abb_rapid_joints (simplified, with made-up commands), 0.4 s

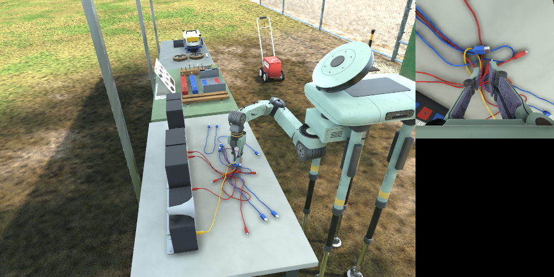R joints 84 100 -69 124 111 -98 -4, 580 -114 901, 4 4 -100, -75 66 0, 17. Torso joints 572. Base. Camera 820 1087 1808, -7 -85 -53, -99 12 -7
MoveAbsJ [83.6,100.0,-69.1,124.4,110.5,-98.0,-4.1], v10, fine, tool0;
g_MoveTo 16.7;
Set_torso [572.0];
Set_base [0.0,0.0,0.0];

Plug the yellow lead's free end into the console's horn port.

MoveAbsJ [94.2,99.2,-71.6,125.2,108.6,-99.0,-25.1], v200, fine, tool0;
Set_base [0.1,0.1,0.0];
